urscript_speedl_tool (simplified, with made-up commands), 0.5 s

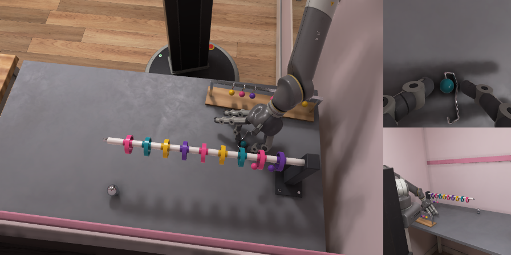R 189 956 339, -38 89 -26, -70 -9 70, 38, tips 0 -32 176, 30 123 159, 0 29 178, -30 123 159. Base. Camera 1784, 0 92 38, 100 0 0

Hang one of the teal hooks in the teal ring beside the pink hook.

speedl(in_tool([0.000, 0.000, 0.000, 0.00, 0.00, 0.00]), a=5)
rq_move(212)
set_thumb([0.000, 0.014, 0.000])
set_index([0.000, 0.000, 0.000])
set_middle([0.000, -0.014, 0.000])
set_ring([0.000, 0.000, 0.000])
set_base([0.000, 0.000, 0.000])
